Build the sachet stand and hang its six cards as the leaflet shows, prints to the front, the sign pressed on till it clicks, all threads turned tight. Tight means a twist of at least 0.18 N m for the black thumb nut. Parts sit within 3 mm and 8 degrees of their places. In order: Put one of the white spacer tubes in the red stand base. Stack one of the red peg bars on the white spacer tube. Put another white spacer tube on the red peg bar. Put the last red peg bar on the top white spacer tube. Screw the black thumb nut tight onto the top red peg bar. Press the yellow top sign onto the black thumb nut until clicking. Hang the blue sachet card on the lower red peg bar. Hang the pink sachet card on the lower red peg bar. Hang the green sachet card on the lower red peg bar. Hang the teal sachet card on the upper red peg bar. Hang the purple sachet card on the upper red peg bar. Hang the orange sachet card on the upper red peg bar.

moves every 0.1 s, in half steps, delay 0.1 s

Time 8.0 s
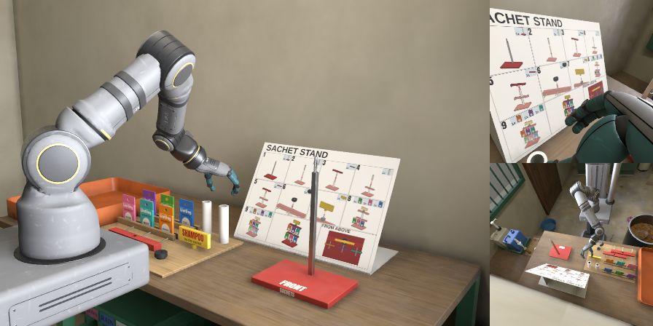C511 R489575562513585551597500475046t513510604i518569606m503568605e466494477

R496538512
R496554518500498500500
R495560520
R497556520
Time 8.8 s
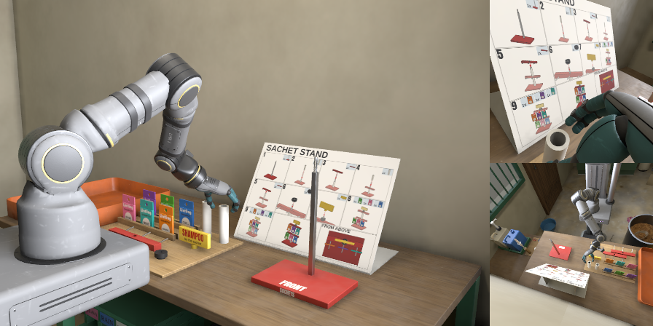C511 R488590568513585551597500476046t513510604i518569606m504568605e468504486

hold
hold
hold
R500500500t500503500i500497500m500497500
R500502500t500505500i500495500m500495500
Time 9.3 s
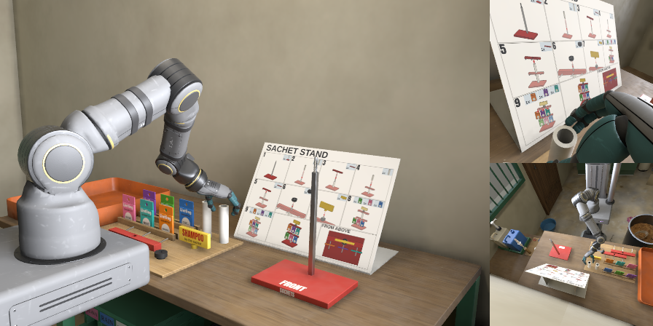C511 R489591569513585551597500476045t513510604i518568606m504568605e468506487

Rt500505500m500495500
Rt500505500i500495500m500495500
Rt500504500i500494500m500495500
Rt500504500i500494500m500495500
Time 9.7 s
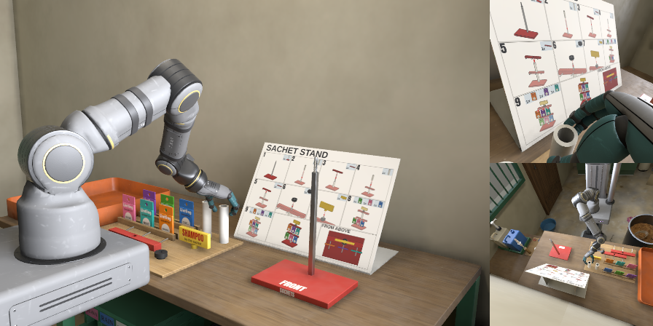C511 R489592569513585551597500476033t513516604i518562606m504561605e468506487

Rt500504500i500494500m500495500
Rt500504500i500494500m500495500
Rt500504500i500494500m500495500
Rt500504500i500493500m500495500
